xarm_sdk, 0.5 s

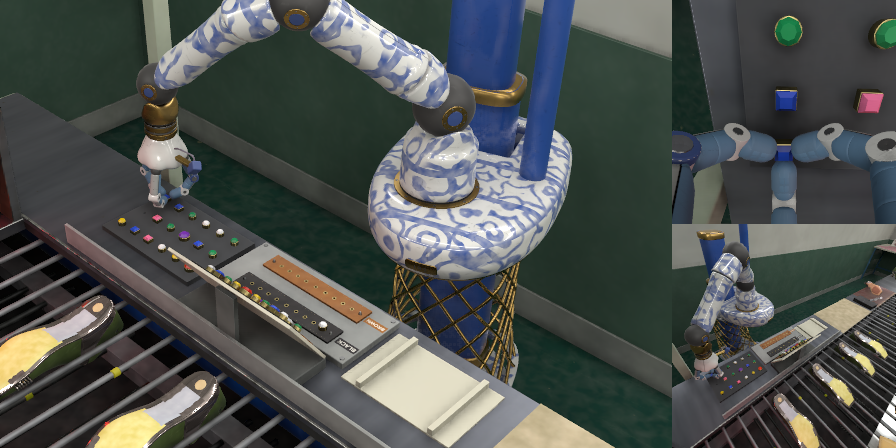R 252 -477 8, -3 -4 -100, 69 -73 1, 11, tips 0 -15 133, 13 7 133, -10 6 132. Base. Camera 1563 471 1068, -75 -34 -57, -42 91 2
arm.set_servo_cartesian([252.4, -477.4, 7.9, 179.2, 2.7, 43.3])
arm.set_gripper_position(68)
arm.move_thumb(0.0, -14.8, 133.0)
arm.move_index(12.5, 7.5, 133.3)
arm.move_middle(-10.0, 5.8, 132.4)
base.move(0.0, 0.0, 0.0)

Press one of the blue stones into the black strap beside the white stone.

arm.set_servo_cartesian([275.7, -430.0, 37.5, 179.5, 2.0, 43.4])
arm.set_gripper_position(0)
arm.move_thumb(0.0, -8.8, 129.0)
arm.move_index(2.9, 2.0, 126.5)
arm.move_middle(-4.0, 2.8, 127.4)
